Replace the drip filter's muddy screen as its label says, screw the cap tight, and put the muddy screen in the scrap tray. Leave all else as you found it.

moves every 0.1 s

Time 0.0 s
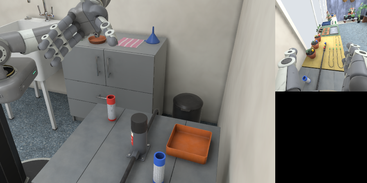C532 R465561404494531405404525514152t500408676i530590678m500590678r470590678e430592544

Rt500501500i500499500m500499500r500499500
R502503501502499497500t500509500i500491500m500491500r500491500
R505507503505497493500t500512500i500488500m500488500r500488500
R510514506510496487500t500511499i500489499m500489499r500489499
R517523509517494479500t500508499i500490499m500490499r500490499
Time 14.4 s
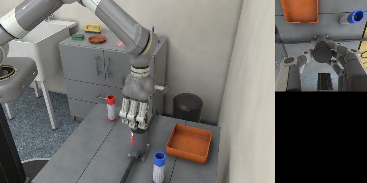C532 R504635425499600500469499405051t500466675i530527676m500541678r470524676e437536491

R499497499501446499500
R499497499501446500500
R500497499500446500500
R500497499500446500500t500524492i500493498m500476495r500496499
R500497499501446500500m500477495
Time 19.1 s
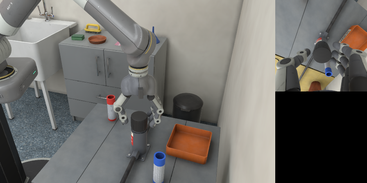C532 R503634424500600500600500502071t500452676i530545678m500546678r470545678e426523471

R500500502500553500500
R501499502500553500500
R501500501500554500500
R501500500500554500500e509510520
R501500501500553500500
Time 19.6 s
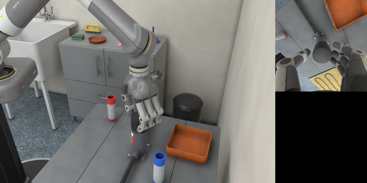C532 R503634425500600500552500415071t500452676i530545678m500546678r470545678e431527480

R501500501500553500500
R502500500500554500500
R502500499500554500500
R501500500500553500500
R501500500500553500500e511520520
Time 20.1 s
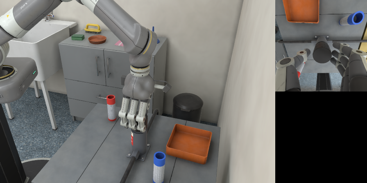C532 R504634425500600500453500412071t500452676i530545678m500546678r470545678e436535490

R501500499499554500500
R501501499499554500500
R501500498500553500500
R500500498500553500500
R500501498500554500500
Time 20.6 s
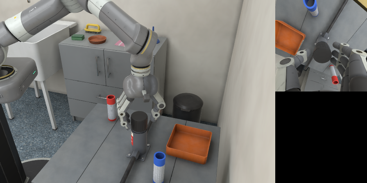C532 R505634424500600500400500497071t500452676i530545678m500546678r470545678e442547499

R500500499500554500500
R499500498500552500500
R499500499500545500500
R499500499500535500500t500504500i500496500m500496500r500496500
R499500499500520500500t500512500i500488500m500488500r500488500e504513504
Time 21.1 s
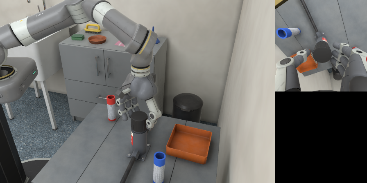C532 R504634424500600500436500576070t500453676i530545678m500546678r470545678e446559504

Rt500512500i500488500r500488500
Rt500512500i500489500m500493500r500489500
R500500499500500500500t500503499i500500499m500498499r500500499
Rt500512496i500497498m500492498r500497498
Rt500522492i500492497m500485497r500493497
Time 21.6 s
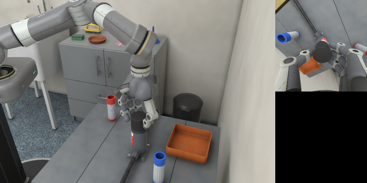C532 R504634424500600500440500580054t500464675i530534677m500541678r470533677e447561504

Rt500524492i500490498m500483497r500490498
Rt500527491i500488498m500478496r500488498
Ri500490498m500475495r500491498
Rt500527491r500492499
Rm500475495r500493499
hold
